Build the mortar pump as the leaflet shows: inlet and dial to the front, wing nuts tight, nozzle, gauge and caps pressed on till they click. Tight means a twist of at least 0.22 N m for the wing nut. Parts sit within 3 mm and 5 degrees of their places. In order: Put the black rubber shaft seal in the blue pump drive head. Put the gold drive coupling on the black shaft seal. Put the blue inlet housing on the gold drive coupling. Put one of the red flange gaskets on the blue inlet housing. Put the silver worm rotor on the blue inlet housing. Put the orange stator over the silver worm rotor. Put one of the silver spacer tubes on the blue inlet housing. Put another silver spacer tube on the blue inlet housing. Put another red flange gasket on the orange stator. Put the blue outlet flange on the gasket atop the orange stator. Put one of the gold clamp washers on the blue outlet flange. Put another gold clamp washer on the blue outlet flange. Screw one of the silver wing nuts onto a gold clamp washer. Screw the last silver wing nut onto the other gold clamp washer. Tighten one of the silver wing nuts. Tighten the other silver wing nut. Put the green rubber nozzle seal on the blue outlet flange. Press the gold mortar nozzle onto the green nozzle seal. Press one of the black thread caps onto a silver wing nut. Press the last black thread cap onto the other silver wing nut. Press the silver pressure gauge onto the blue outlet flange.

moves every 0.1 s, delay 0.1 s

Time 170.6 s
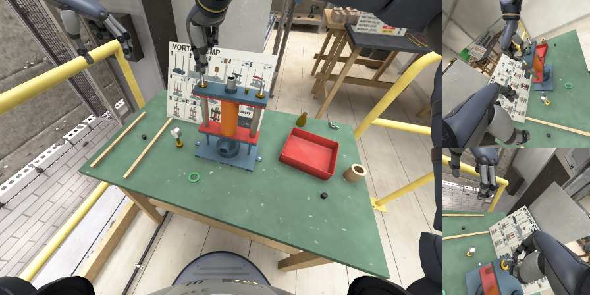C550 R490551357500600499463500593006t515531624i516560625m507545564r490542556l478542551e575514306 L433546360500600500406500466070t515496625i524411625m507411625r490460566l479461559e386534289

R500510500
R500512500
R500512500
R500510500
R501506500
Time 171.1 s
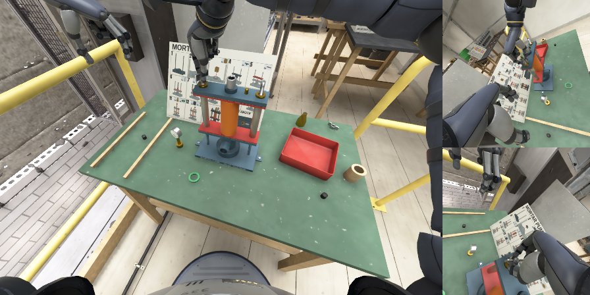C550 R490557357500600500463500593006t515531624i516560625m507545564r490542556l478542551e576516307 L433546360500600500406500466070t515496625i524411625m507411625r490460566l479461559e386534289

hold
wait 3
R500499499t501510497i502491497r500501500
R500498499t500501500i500499500r500500499e499495498
Rt500498500i500501500r500499500
Rt500497500i500502500r500499500
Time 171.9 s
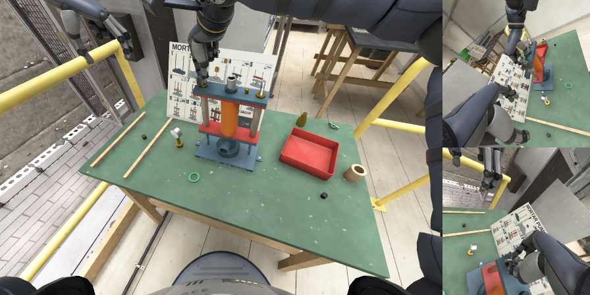C550 R490558357500600499463500593007t515531624i516561625m507545564r490542556l478542551e576516307 L433547360500600500406500466070t515496625i524411625m507411625r490460566l479461559e386534289

R501500494t500496500i500503500
R502501489501500500500t500493500i500508500m500500502r500500502l500499501
R503501488t500485500i500517499m500499505r500500504l500498504
R505501489t500478500i500525498m500498507r500499503l500499503
R512500493t500481500i501525497m499499507r500499506l501499506
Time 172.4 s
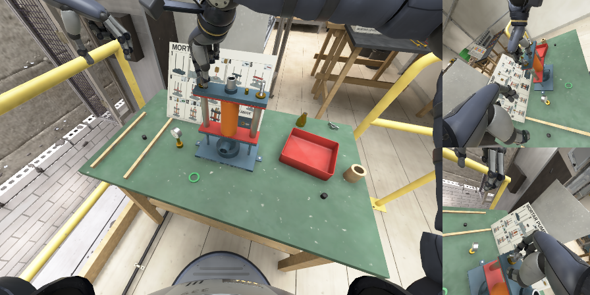C550 R491558354500600501463499593023t515522624i515575626m507544566r490541558l478540553e578516306 L433547360500600500406500466070t515496625i524411625m507411625r490460566l479461559e386534289

R518499498i500513499m499500505l501499504
R519499495i500499501r500500504l501499504
R516500489i500494502r500500502
R509500484i500494501m500500501r500500502
R503500480i500494501
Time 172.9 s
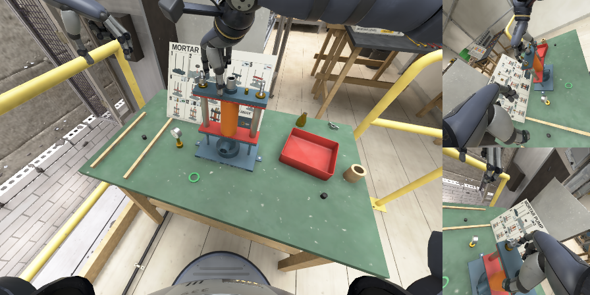C550 R499558350499600501463499593052t515503624i516596625m506543573r490540565l479539559e586516304 L433547360500600500406500466070t515496625i524411625m507411625r490460566l479461559e386534289

R495500481i500493501e497492496
R488500485i500493501
R482500491i500494501
R479500498
R481500507i501498500
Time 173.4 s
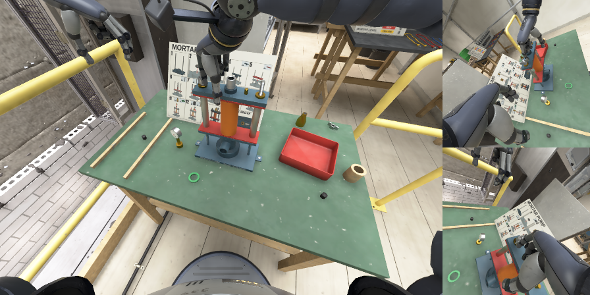C550 R496558342500600501463499593049t515503624i514590625m506543574r490540566l479539560e584513303 L433547360500600500406500466070t515496625i524411625m507411625r490460566l479461559e386534289

R486500514
R493501518i502502500
R500501519i501505500
R509500517i501506499
R516500514i500507499
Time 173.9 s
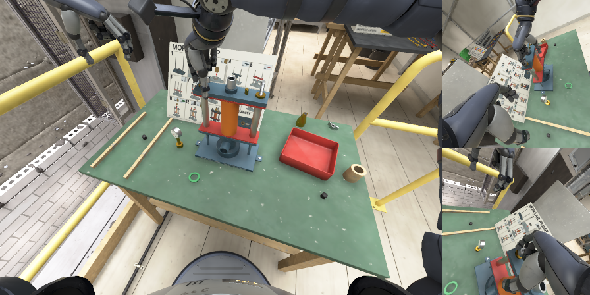C550 R489558348500600500463500593047t515503624i516585626m506543574r490540566l479539560e578515306 L433547360500600500406500466070t515496625i524411625m507411625r490460566l479461559e386534289

R520500506e515500495
R521499499i498505499
R518499490i498502500
R512500484i498500500
R504500481i498497501
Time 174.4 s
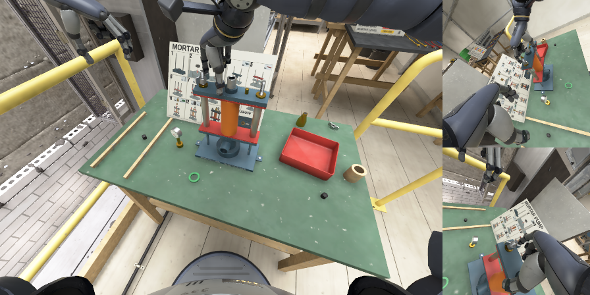C550 R498558351500600500463500593051t515503624i516594625m506543574r490540566l479539560e586515304 L433546360500600500406500466070t515496625i524411625m507411625r490460566l479461559e386534289

R497499481i499495501
R489499484i500493501
R483500488i501492501
R480500496i501493501
R480500504i502496501
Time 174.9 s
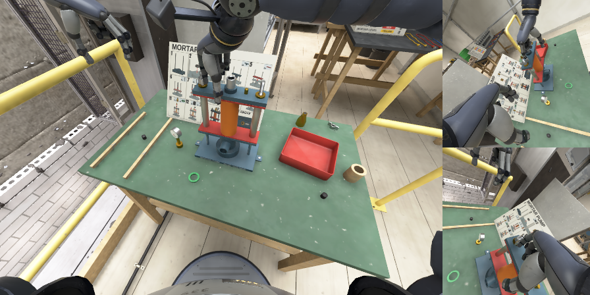C550 R496558342500600501463499593050t515503624i513592625m506543574r490540566l479539560e585513303 L433546360500600500406500466070t515496625i524411625m507411625r490460566l479461559e386534289

R484501512
R490501518e487500504
R499500520500500500500i501503499e494501503
R507499518i501505499
R514500514i500507499
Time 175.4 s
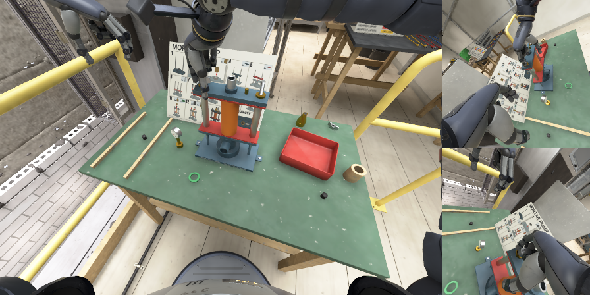C550 R489558348500600500463500593046t515503624i516584626m506543574r490540566l479539560e578514306 L433547360500600500406500466070t515496625i524411625m507411625r490460566l479461559e386534289

R519500508i500507499
R521500500i499506499
R519500492i498503500
R513499485
R507499481i498498501
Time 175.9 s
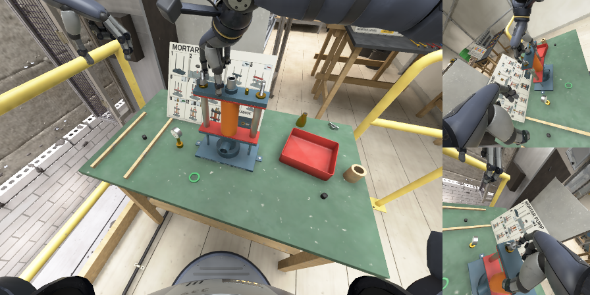C550 R497559351500600500463500593051t515503624i517594625m506543574r490540566l479539560e585516304 L433547360500600500406500466070t515496625i524411625m507411625r490460566l479461559e386534289

R498500481i499495501
R490500483i499493501
R484500488i500492501e486492500
R480500494i501493501
R480500502i502495501
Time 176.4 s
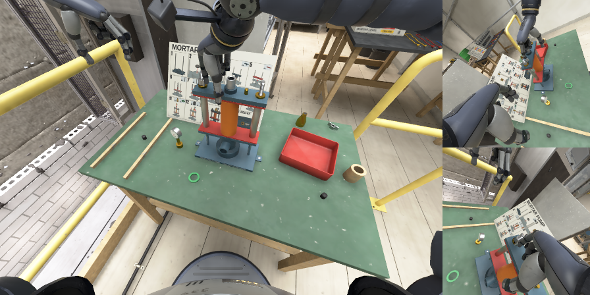C550 R496558342500600501463499593050t515503624i513593625m506543574r490540566l479539560e585513303 L433547360500600500406500466070t515496625i524411625m507411625r490460566l479461559e386534289

R483500510
R489500517i503500500
R497500520i502503499
R506500519
R512500515i500507499
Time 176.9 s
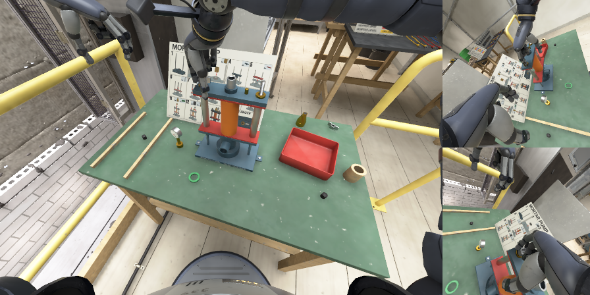C550 R489558348500600500463500593046t515503624i516584626m506543574r490540566l479539560e578514306 L433546360500600500406500466070t515496625i524411625m507411625r490460566l479461559e386534289

R517500509i500507499
R521500503i499507500e517500495
R520500494i498505500
R516500486
R508500482i498498500
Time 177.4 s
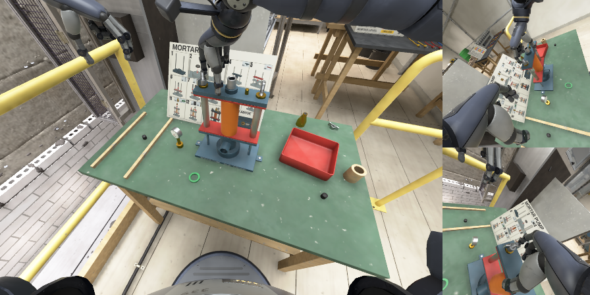C550 R498558351500600500463500593052t515503624i517595625m506543574r490540566l479539560e585516304 L433547360500600500406500466070t515496625i524411625m507411625r490460566l479461559e386534289

R500500481i498495500
R492499482i499494501
R486499485i500493501
R481499492i501493501
R479500500i502494501
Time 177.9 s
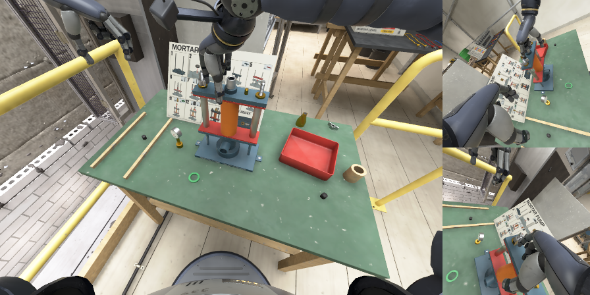C550 R497558342500600501463499593051t515503624i513593625m506543574r490540566l479539560e585514303 L433547360500600500406500466070t515496625i524411625m507411625r490460566l479461559e386534289

R482501509e481497504
R487501516e485500504
R495500519i501503500
R503500519i501505500
R511500516i501506500
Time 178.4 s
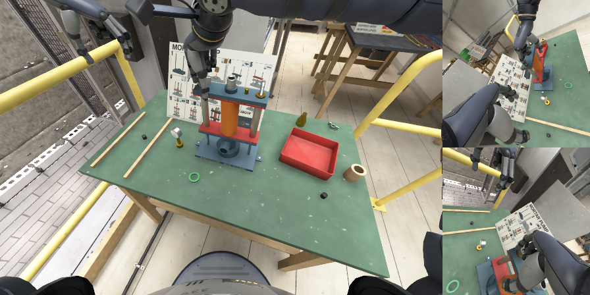C550 R489558347500600500463500593046t515503624i515584626m506543574r490540566l479539560e578514305 L433546360500600500406500466070t515496625i524411625m507411625r490460566l479461559e386534289

R516500511i500507499
R512500506i499506499
Ri498505499
R502500500
hold
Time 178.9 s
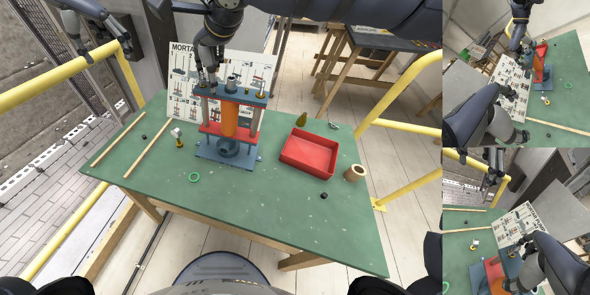C550 R494558352500600500463500593050t515503624i516593625m506543574r490540566l479539560e581516306 L433546360500600500406500466070t515496625i524411625m507411625r490460566l479461559e386534289

R501498500i498500500
R501488500i498499500
R501478500i498498500
R504475500500501500500i499497500
R509478501500502500500i501498500
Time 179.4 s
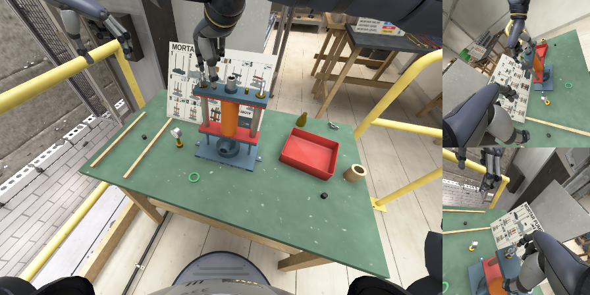C550 R494555352500600500463500593051t515503624i514593625m506543574r490540566l479539560e581514305 L433547360500600500406500466070t515496625i524411625m507411625r490460566l479461559e386534289

R522486505500505500500e512493491
R537494509500509500500e522497490
R548496511500511500500e529501489
R554498512500512500500e531503487
R556501513500512500500e531505486
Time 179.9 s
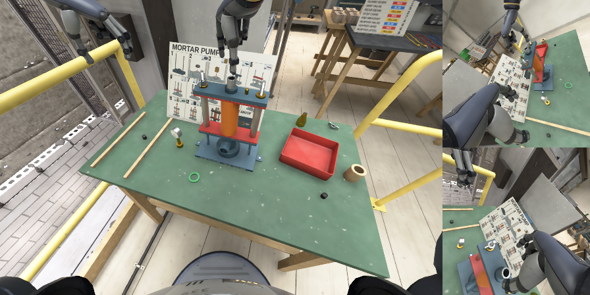C550 R509547356500600500475500597050t515503624i515591625m506543574r490540566l479539560e589512300 L433547360500600500406500466070t515496625i524411625m507411625r490460566l479461559e386534289

R554505513500512499500
R552514512500512499500
R550523511500512500500
R548529511500511500500
R547532511500510499500e523516489
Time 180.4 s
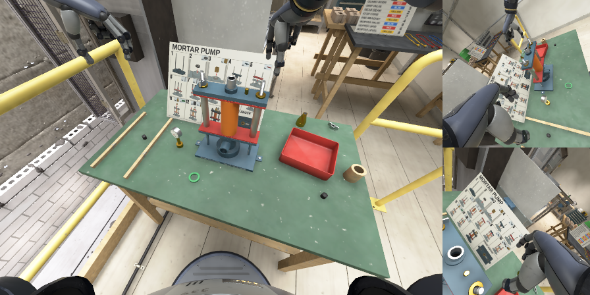C550 R539552363500600501498499600050t515503624i515591625m506543574r490540566l479539560e606518293 L433547360500600500406500466070t515496625i524411625m507411625r490460566l479461559e386534289

R546533510500510499500
R545532510500511500500
R545532510500511500500
R546532511500510500500
R546533511500510500500e514514490
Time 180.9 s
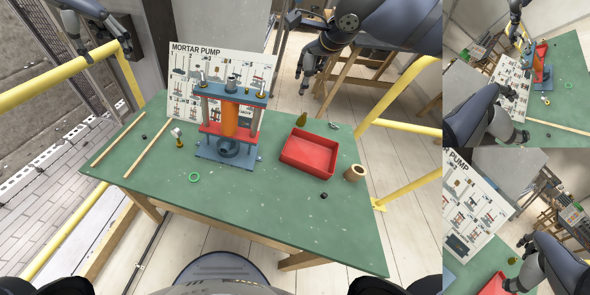C550 R564570368500600500518500598050t515503624i515591625m506543574r490540566l479539560e618529287 L433546360500600500406500466070t515496625i524411625m507411625r490460566l479461559e386534289

R545532510500511500500
R545531510500511499500
R546533510500510499500
R546533511501510500500
R546532511501510500500
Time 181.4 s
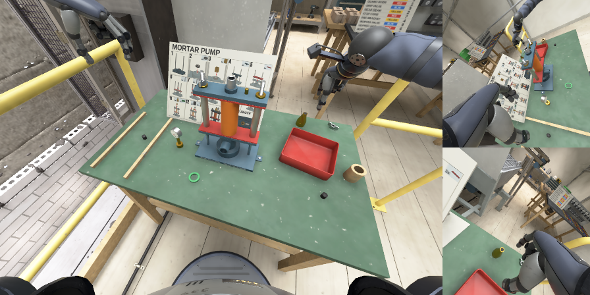C550 R587586374500600500535500594050t515503624i515591625m506543574r490540566l479539560e625538283 L433546360500600500406500466070t515496625i524411625m507411625r490460566l479461559e386534289

R546532510500511500500e503511499
R545532510500511500500e501509501
R542530510501510499500e500512503
R539528508500509499500e499511503
R529520506500506500500
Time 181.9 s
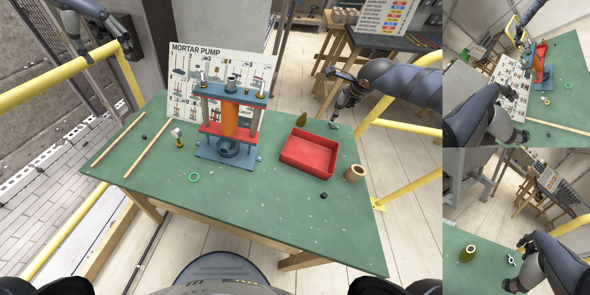C550 R615606380500600500555500584050t515503624i515591625m506543574r490540566l479539560e627545283 L433547360500600500406500466070t515496625i524411625m507411625r490460566l479461559e386534289

R518512505501504500500
R508506502
hold
hold
R500499500
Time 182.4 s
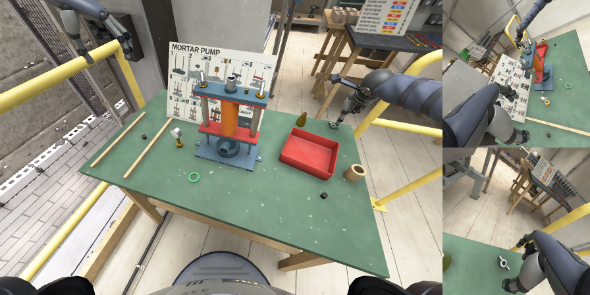C550 R624613382500600500560500580050t515503624i515591625m506543574r490540566l479539560e626548284 L433546360500600500406500466070t515496625i524411625m507411625r490460566l479461559e386534289

hold
hold
R500499500
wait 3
R499511501t500509500i500491500
R498521502t500513500i500487500
R498525502t500512500i500487500
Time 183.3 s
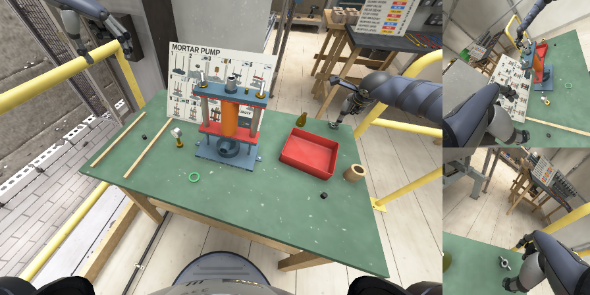C550 R624614382500600500560500580046t515505624i515589625m506543574r490540566l479539560e626548285 L433546360500600500406500466070t515496625i524411625m507411625r490460566l479461559e386534289

R499523501t500511500i500489500
R500518500t500508500i500495500
R500512500t500502500i500496500
R500506500t500502500
Rt500502500i500495500
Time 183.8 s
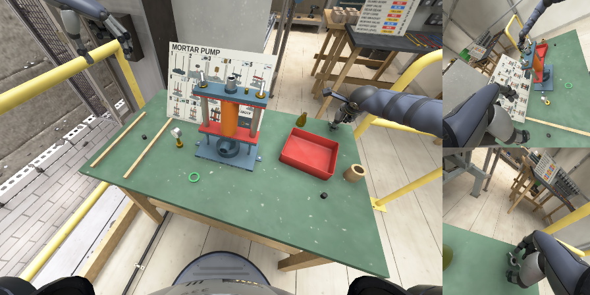C550 R624625383500600500560500580023t515520624i515573625m506543574r490540566l479539560e624553287 L433546360500600500406500466070t515496625i524411625m507411625r490460566l479461559e386534289

Rt500502500i500499500
Rt500506499i500494499m500500499r500500499
Rt500503500i500496500m500501500r500501500
R500500500499500500500t500504500m500500501
Ri500497500m500500501
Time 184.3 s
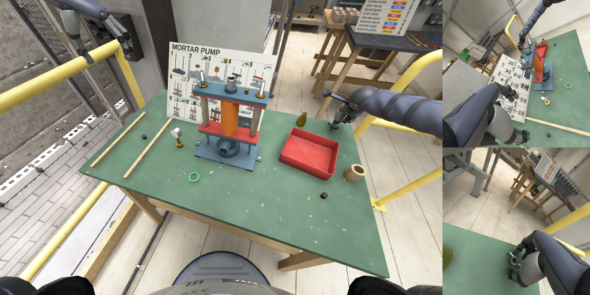C550 R624626383500600500560500580016t515525624i515568625m506544574r490540566l479539560e624553287 L433546360500600500406500466070t515496625i524411625m507411625r490460566l479461559e386534289

Rt500503500i500496500
Rt500504500i500496500r500499500
Ri500496500
Rt500504500i500495500
Rt499504500i500495500
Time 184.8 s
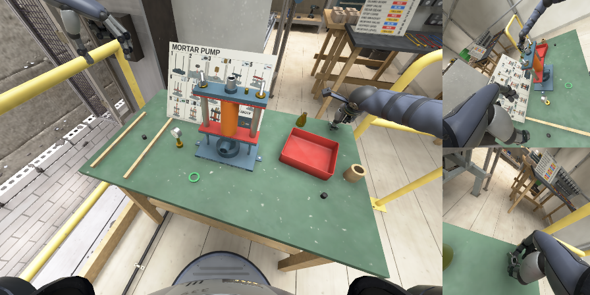C550 R624626383500600499560500580009t515530624i516563625m506543574r490540566l479539560e624553287 L433546360500600500406500466070t515496625i524411625m507411625r490460566l479461559e386534289

Rt499500500i500498500
Rt500507498i501492497m500500499r500501499l500500499
Rt502515495i503485494m500500497r500500497l500500497
Rt502520493i503482492l501500497
Ri503483493m500500497r500500497
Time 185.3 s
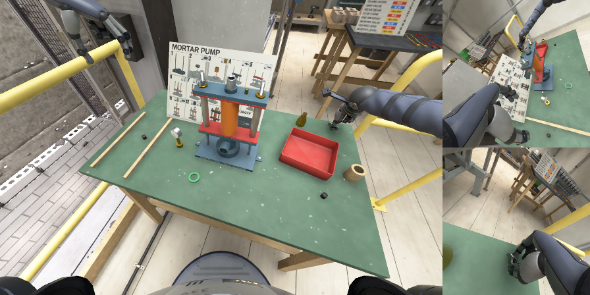C550 R624626383500600499560500580006t515531624i516560625m506543572r490540564l479539558e624553287 L433546360500600500406500466070t515496625i524411625m507411625r490460566l479461559e386534289

R499498500i502482493m500500497r500500497l501501497
R499488500501500500500t502519494m500500497r500500497e501492498
R497478499501499500500m500500497r500500497l500500498
R486474494501496500500m500500497r500501497l500500498
R474473489500492500500
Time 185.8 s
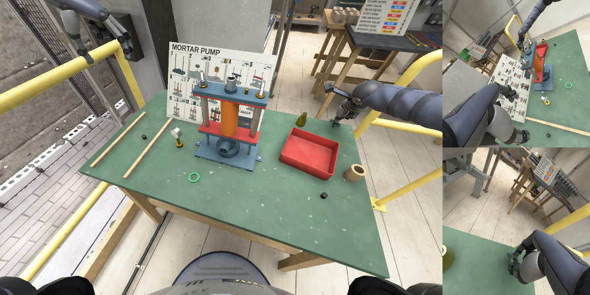C550 R623621382500600500560500580005t515532624i516560625m506544568r490540560l479540554e625550286 L433547360500600500406500466070t515496625i524411625m507411625r490460566l479461559e386534289

R465469485500489500500i503482493m500500497r500501498l500501498
R459466483500487500500
R456465482500486500500m500500497r499501498l500501499e504487491
R455466482499486500500e502485493
R456466482499486500500e500486496
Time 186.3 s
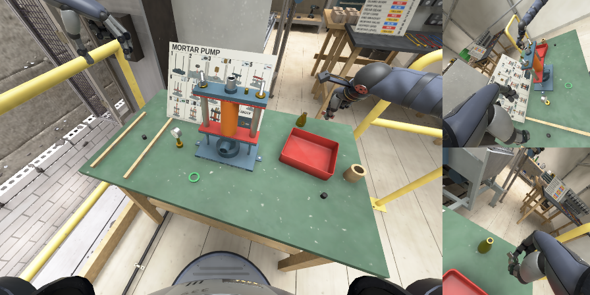C550 R601602374501600501539498592005t515532624i516560625m506544564r490541557l479541552e629544279 L433547360500600500406500466070t515496625i524411625m507411625r490460566l479461559e386534289

R456465482499487501500m500501499r500502499l500501499e499487497
R455465482499487501500e497487500
R455465483499486500500e495487503
R455465483500486500500e493484504
R456466482499486500500
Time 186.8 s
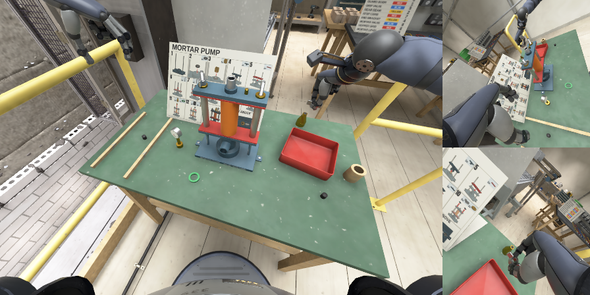C550 R577583364501600501514499599006t515532624i516560625m506545563r490543556l478542551e628537278 L433547360500600500406500466070t515496625i524411625m507411625r490460566l479461559e386534289

R456465482499486501500
R456465482499486501500
R456465482500486500500
R456466482500486500500e484479509
R456466482500487500500e482477509
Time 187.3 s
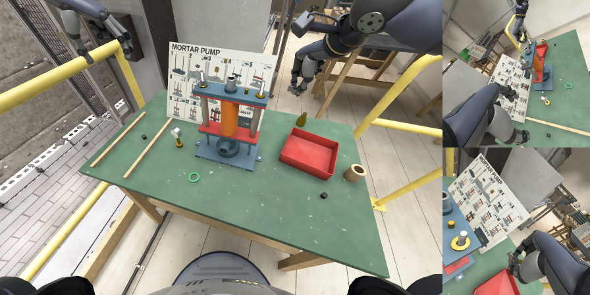C550 R552564354500600501488499599006t515532624i516560625m506545563r490543556l478542551e622528282 L433546360500600500406500466070t515496625i524411625m507411625r490460566l479461559e386534289

R457466483500487500500e480479510
R462470485499488501500e481482509
R468475487499490501500
R476481490500492500500
R483487493500495500500
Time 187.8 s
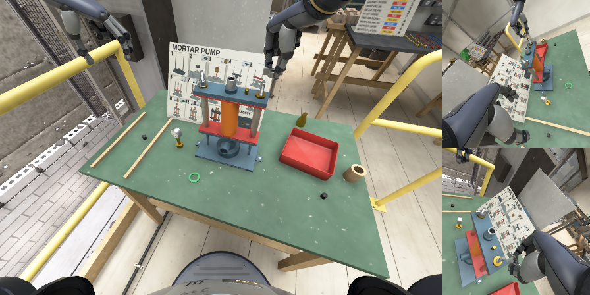C550 R531548346500600500466500594006t515532624i516560625m506545563r490543556l478542551e612517287 L433547360500600500406500466070t515496625i524411625m507411625r490460566l479461559e386534289

R491494496500497501500
hold
hold
hold
hold
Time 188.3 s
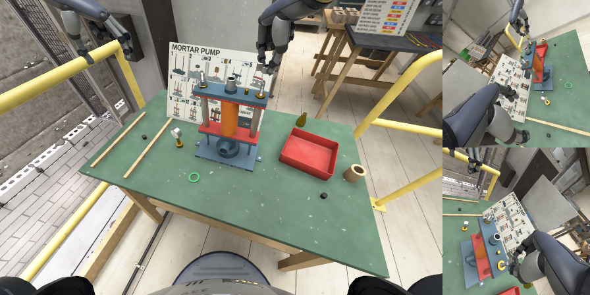C550 R528545344500600500463499593006t515532624i516560625m506545563r490543556l478542551e609516288 L433547360500600500406500466070t515496625i524411625m507411625r490460566l479461559e386534289

hold
hold
R500501500
hold
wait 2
R500507500
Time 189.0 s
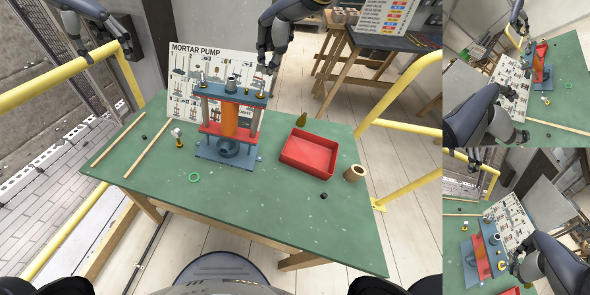C550 R528546344500600500463499593006t515532624i516560625m506545563r490543556l478542551e609516288 L433547360500600500406500466070t515496625i524411625m507411625r490460566l479461559e386534289

R500514500
R500513500t503519493i503482494
R500509500
R500508500
R500508500
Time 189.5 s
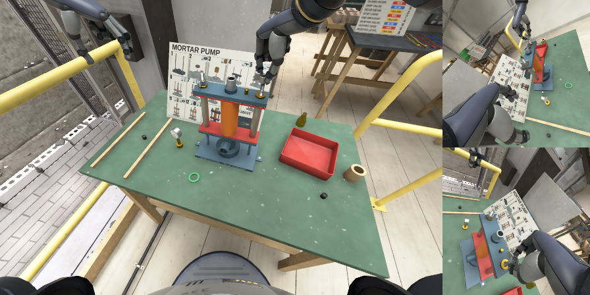C550 R528552344500600500463499593005t516533624i515561625m506545563r490543556l478542551e610518289 L433547360500600500406500466070t515496625i524411625m507411625r490460566l479461559e386534289

R500510500
R500512500
R500512500
R500510500e501500499
R500506500e500498498
